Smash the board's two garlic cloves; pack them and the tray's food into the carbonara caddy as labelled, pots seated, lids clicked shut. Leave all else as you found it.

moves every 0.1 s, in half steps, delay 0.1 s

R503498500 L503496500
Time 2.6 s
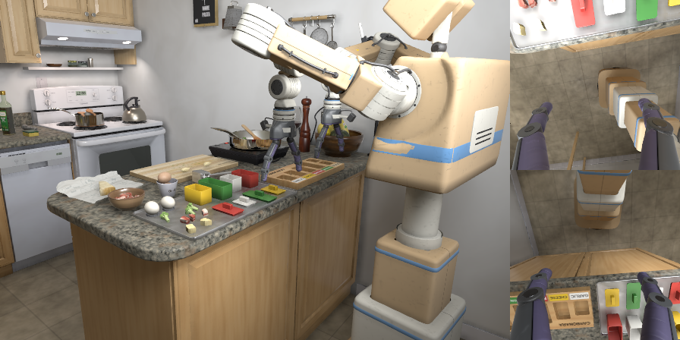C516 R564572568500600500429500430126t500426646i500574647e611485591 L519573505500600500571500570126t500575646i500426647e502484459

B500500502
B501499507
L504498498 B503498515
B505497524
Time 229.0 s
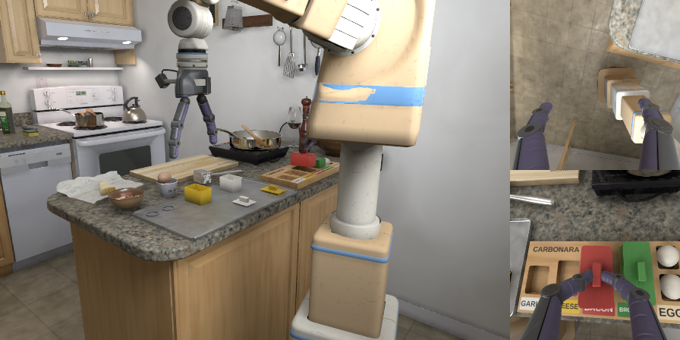C516 R554589650459589519562513577007t500491645i500514646e565541575 L469540436500600500539500592126t500575646i500426647e467461384

R501512507
R499502513503500499500
R498504504512500497500
R498512486522500495500
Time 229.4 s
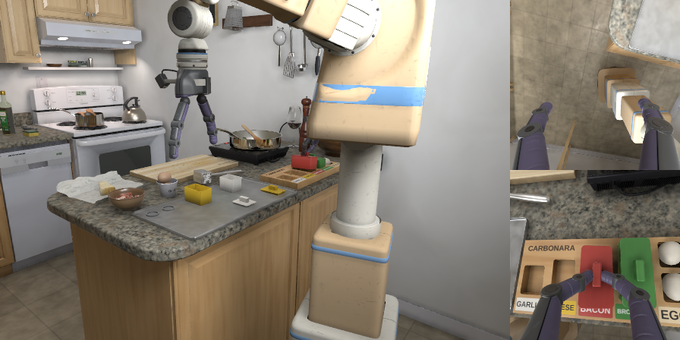C516 R554592652459589520563512577007t500491645i500514646e567542575 L469540436500600500539500592126t500575646i500426647e467461384

R498516475524500496500e498530442
R499518478519500498500
R502516486
R501512494
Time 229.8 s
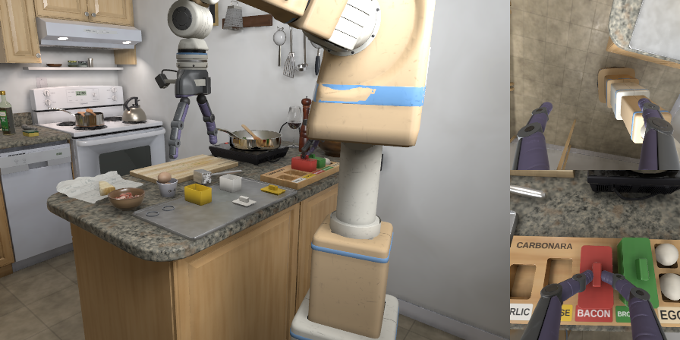C516 R554596649461586532563499578007t500491645i500515646e567546565 L469540436500600500539500592126t500575646i500426647e467461384

R501506498
hold
hold
hold
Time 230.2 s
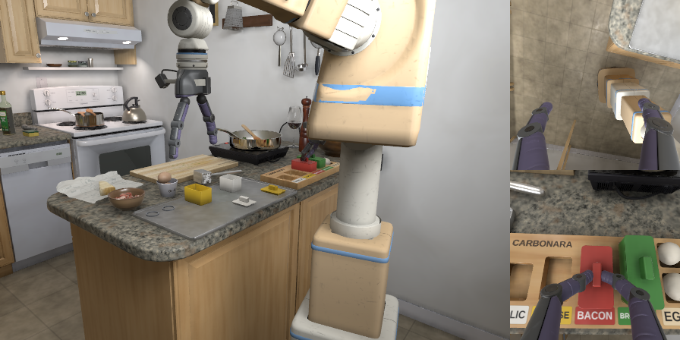C516 R554598649461586533563499578007t500491645i500514646e568547565 L469540436500600500539500592126t500575646i500426647e467461384

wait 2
Re520504505
Re533506509
Re541506512
Rt500517491i500473487e536504512
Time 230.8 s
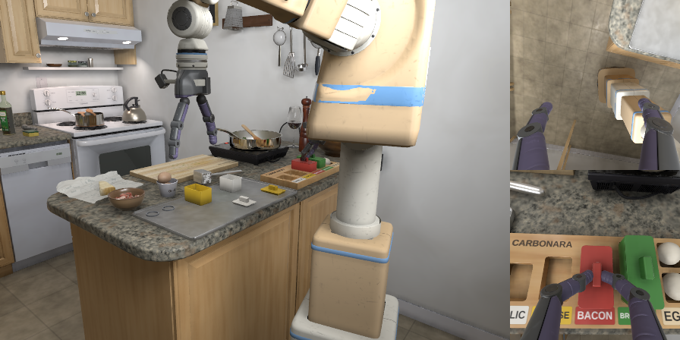C516 R554598649462586533563498578007t500491645i500514646e573548566 L469540436500600500539500592126t500575646i500426647e467461384

R503498499t500505498i500492497
R501496498t500499500i500501500
Rt500497500i500503500
R501494498t500494500i500505500
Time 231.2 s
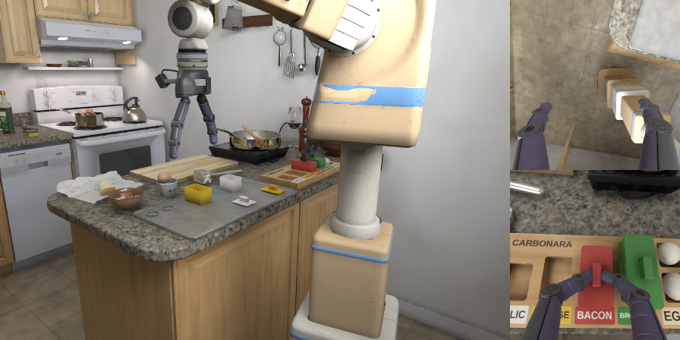C516 R554597649461586533563499578011t500489645i500516646e575548567 L469540436500600500539500592126t500575646i500426647e467461384

Rt500485500i500512500
R500488496
R495476487t500491501i500505501
R485464471
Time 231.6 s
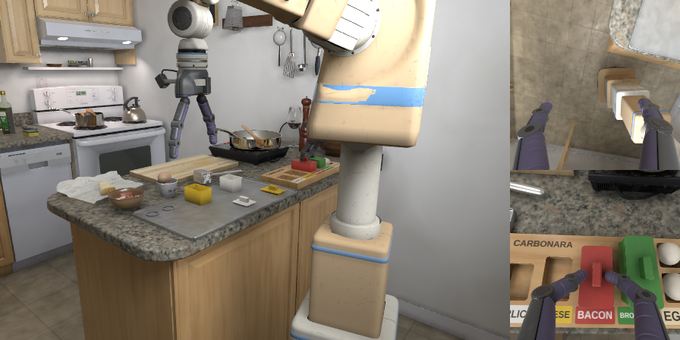C516 R554597649461586532563499578031t500477645i500525646e574547567 L469540436500600500539500592126t500575646i500426647e467461384

R470470445
R458482424i500499500
R451492411
R448498408
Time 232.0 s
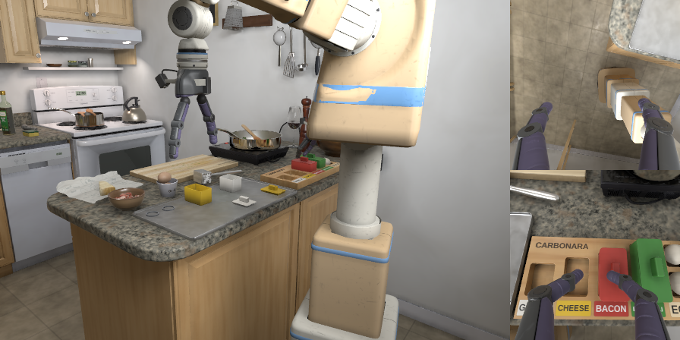C516 R547592637461586533563499578035t500474646i500526647e561548555 L469540436500600500539500592126t500575646i500426647e467461384

R450504409
R449504410e529518412
R450504413e560522422
R450504413499498502500e591524436
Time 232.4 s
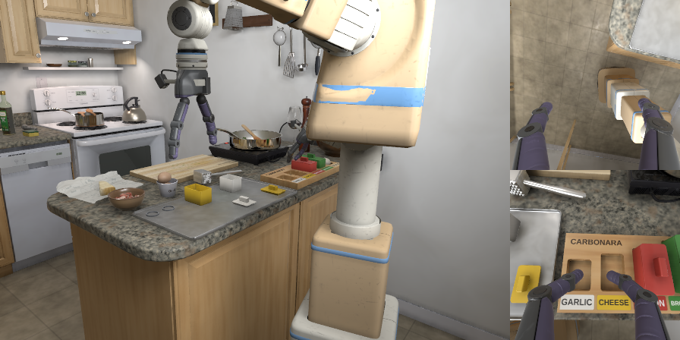C516 R537592620462586533563499577035t500474646i500526647e563550540 L469540435500600500539500592126t500575646i500426647e467461384

R450506413
R449508415
R451514420
R457520425499498502500
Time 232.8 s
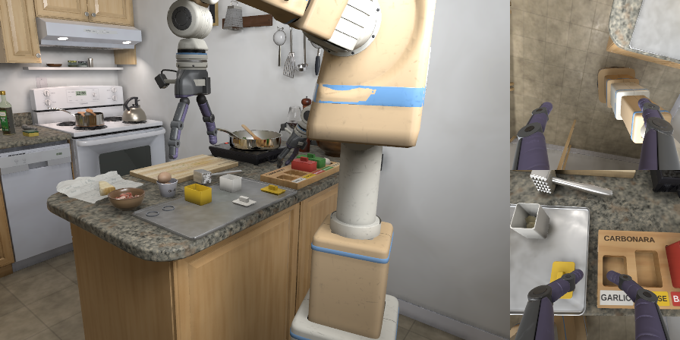C516 R526593603462586533563499578035t500474646i500525647e586554531 L469540435500600500539500592126t500575646i500426647e467461384

R467522438
R476520452499498502500
R490512473
hold
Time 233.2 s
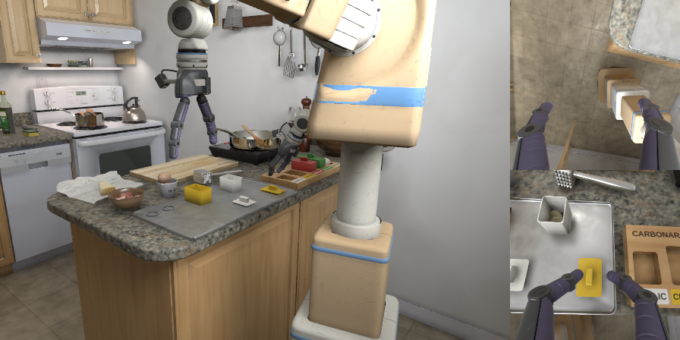C516 R518597589461586532563500578035t500474646i500525647e604552546 L469540436500600500539500592126t500575646i500426647e467461384

hold
hold
hold
hold
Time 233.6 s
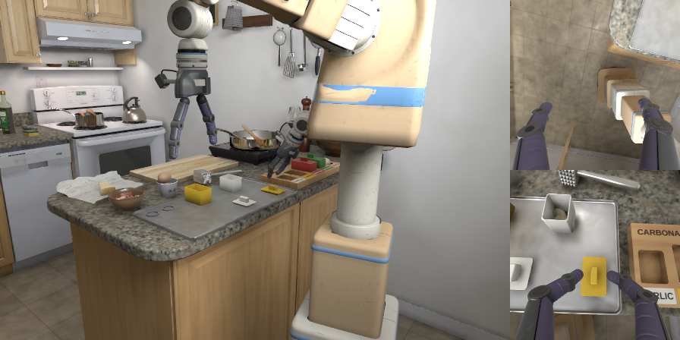C516 R518598588460586531562500578035t500474646i500525647e605552546 L469540435500600500539500592126t500575646i500426647e467461384

hold
R502498501
hold
R502498501
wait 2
R503524499498500499500t500505500i500495500e502498514
R503548497e504496520
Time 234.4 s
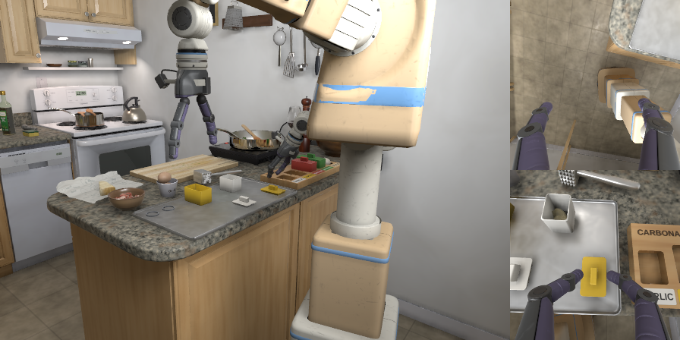C516 R518598588460586531562500578035t500474646i500525647e605552546 L469540435500600500539500592126t500575646i500426647e467461384

R503558499t500505500i500495500
R503554499t500505500i500494500
R503532499t500505500i500495500
Rt500505500i500494500
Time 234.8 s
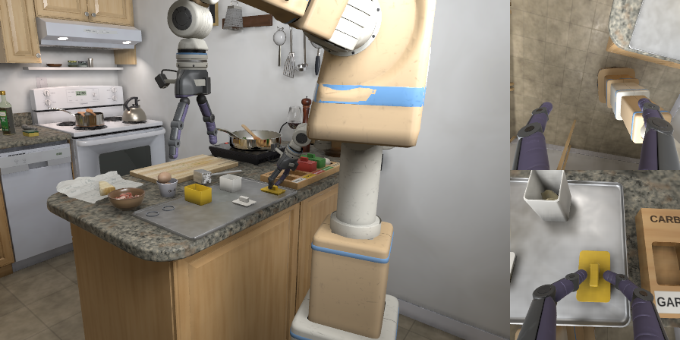C516 R518611588461587531562500578020t500482646i500518647e605552549 L469540436500600500539500592126t500575646i500426647e467461384

Rt500505500i500494500
Rt500505500i500494500
Rt500505500i500494500
Rt500502499i500498499
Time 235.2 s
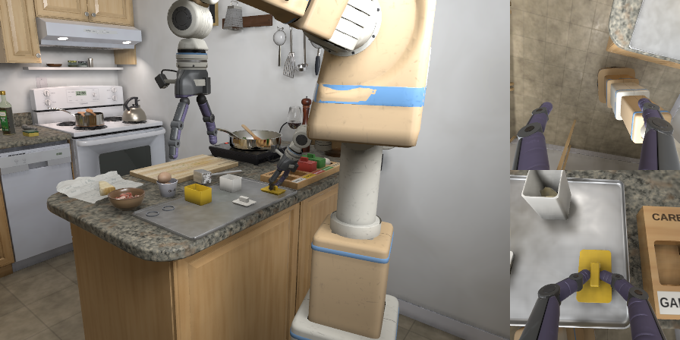C516 R518610588461587531562500578011t500486647i500514647e605552549 L469540435500600500539500592126t500575646i500426647e467461384

Rt500511495i500484492
Rt500520489i500471483
Rt500522488i500467481
Rt500516492i500476488
Rt500511495i500483492
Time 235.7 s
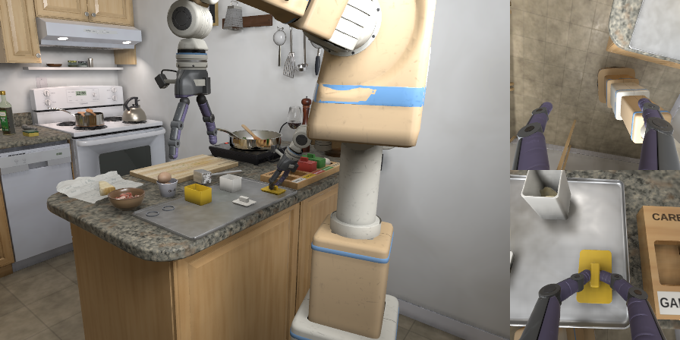C516 R518611588461587531562500578008t500488645i500512646e605552549 L469540435500600500539500592126t500575646i500426647e467461384

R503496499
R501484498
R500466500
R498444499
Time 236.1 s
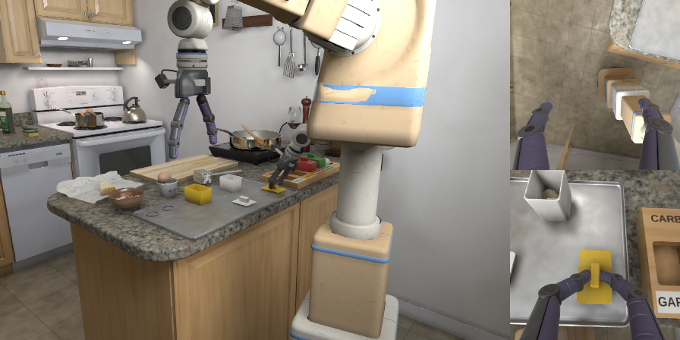C516 R518609588461587531562500578008t500487645i500512646e605552549 L469540435500600500539500592126t500575646i500426647e467461384

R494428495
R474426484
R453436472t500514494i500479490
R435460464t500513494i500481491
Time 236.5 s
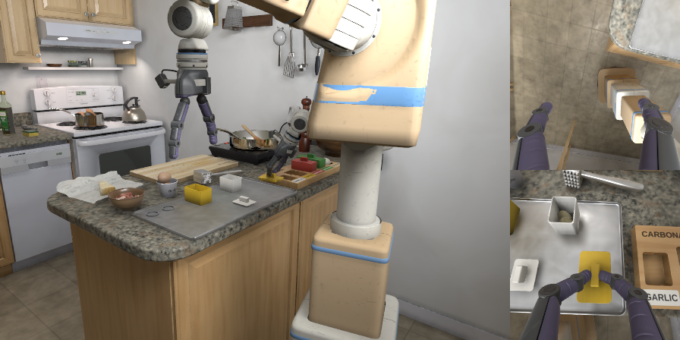C516 R512594585461587531562500578008t500487645i500512646e601552551 L469540435500600500539500592126t500575646i500426647e467461384

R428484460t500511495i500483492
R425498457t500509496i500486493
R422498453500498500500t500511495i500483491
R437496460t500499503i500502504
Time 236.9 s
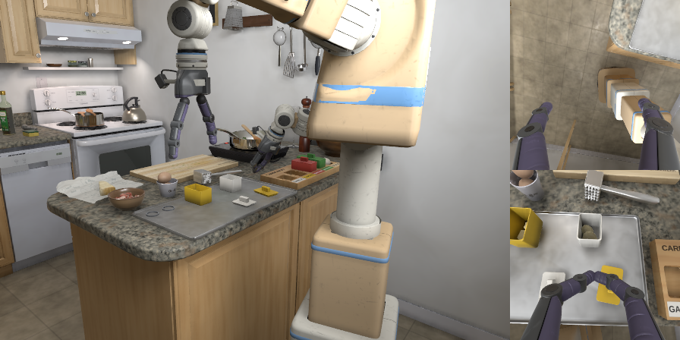C516 R497592577461587531562499578000t500493643i500504643e587550564 L469540436500600500539500592126t500575646i500426647e467461384

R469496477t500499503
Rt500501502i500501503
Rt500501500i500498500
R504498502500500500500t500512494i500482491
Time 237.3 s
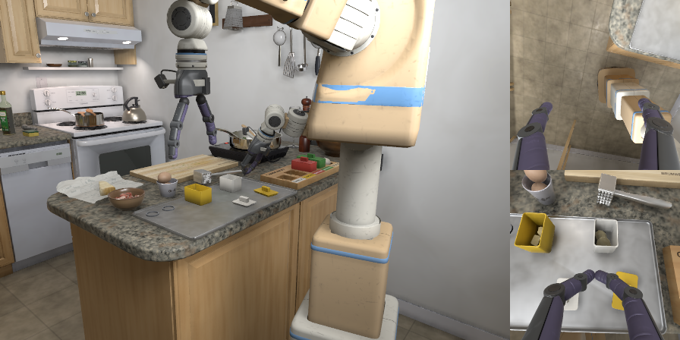C516 R492592574461587531562500579000t500492646i500507647e582550564 L469540435500600500539500592126t500575646i500426647e467461384

R502498501t500521488i500469481
Rt500522488i500469480
Rt500515492i500478487
Rt500507496i500488494
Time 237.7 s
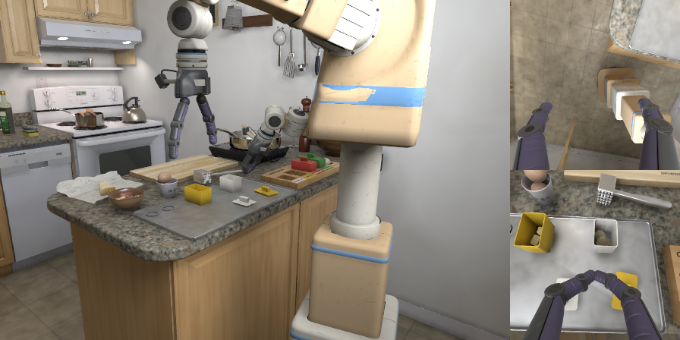C516 R492592574461587531562499579000t500494645i500504646e582550565 L469540435500600500539500592126t500575646i500426647e467461384

R508498502t500504497i500493496
R527498513500504500500t500497499i500501499
R548502524500510500500t500486500i500515500
R565514532499514502500t500480501i500523501
R570524534499518502500
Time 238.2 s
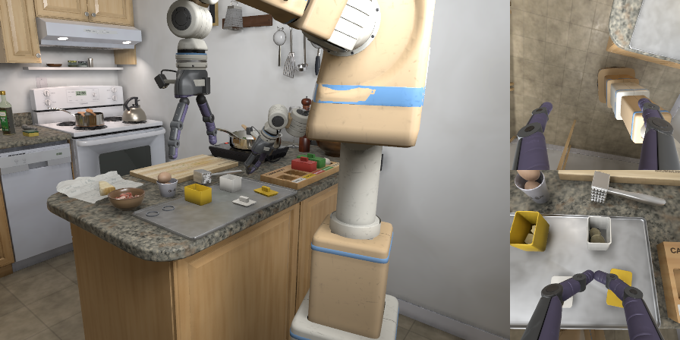C516 R499593577463587533565500576008t500486645i500510646e590549566 L469540435500600500539500592126t500575646i500426647e467461384

R565524532500516500500i500513501
R550518525502514501500i500504500
R529510513
Rt500501500
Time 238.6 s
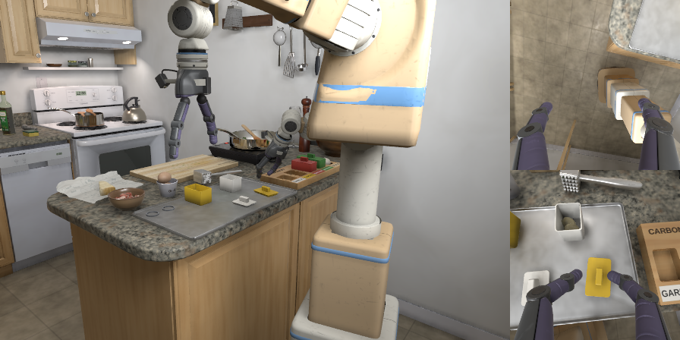C516 R510598583465586537573500569038t500472646i500527647e598547569 L469540435500600500539500592126t500575646i500426647e467461384

R503500499
hold
Rt500501500i500499500
hold
hold
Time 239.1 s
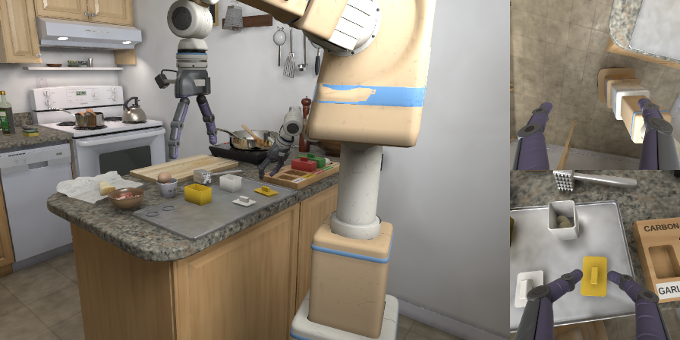C516 R511598583466586537573500568035t500474646i500526647e598547569 L469540435500600500539500592126t500575646i500426647e467461384

hold
R501522498498502499500t500505500i500495500
R501548498
R503560497t500505500i500495500
R503552497t500505500i500495500e494504495
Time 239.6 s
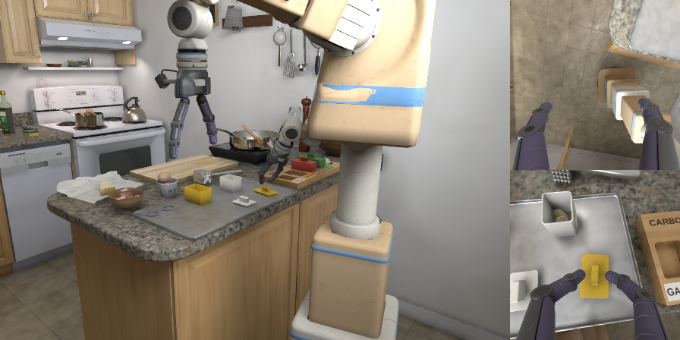C516 R511606583467587536574500568026t500479646i500522647e598549566 L469540435500600500539500592126t500575646i500426647e467461384

R503530499t500505500i500495500
R502508501t500505500i500495500
Rt500505500i500495500
Rt500505500i500495500
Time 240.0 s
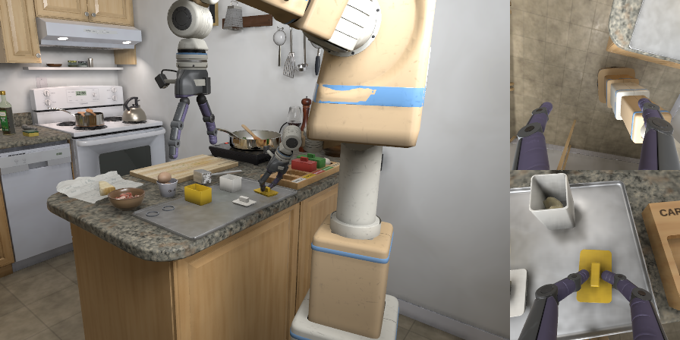C516 R511610583466587536574500568015t500484646i500516647e597549566 L469540435500600500539500592126t500575646i500426647e467461384

R503498499t500505500i500495500
Rt500503500i500498500
Rt500509496i500486494
Rt500518490i500472485
Rt500525485i500463476
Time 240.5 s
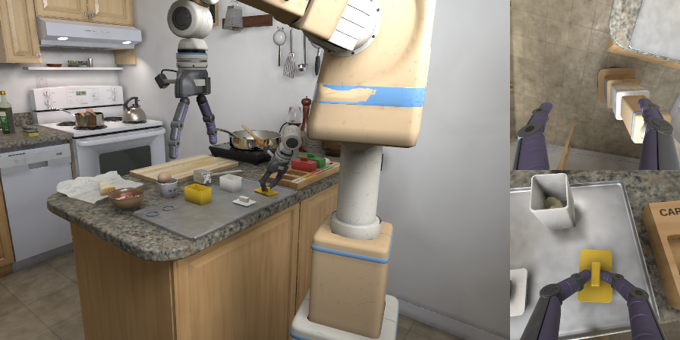C516 R511610583466587536574500568009t500488646i500514647e597549566 L469540435500600500539500592126t500575646i500426647e467461384

Ri500464477
Ri500463477
R501494498t500523487
R501482498
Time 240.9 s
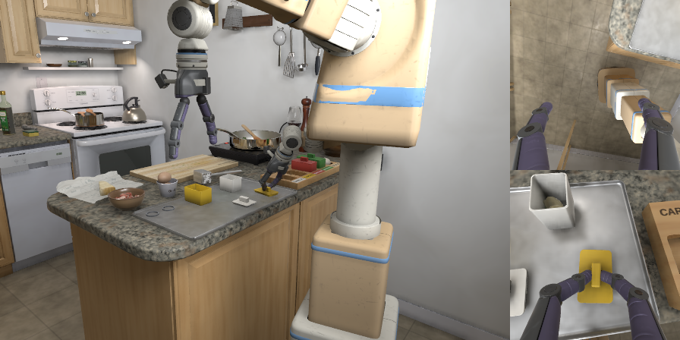C516 R511611583466587536574500568007t500489645i500513646e597549566 L469540435500600500539500592126t500575646i500426647e467461384

R500464500
R498442499500498500500
R494428495500496500500
R474428484500494500500
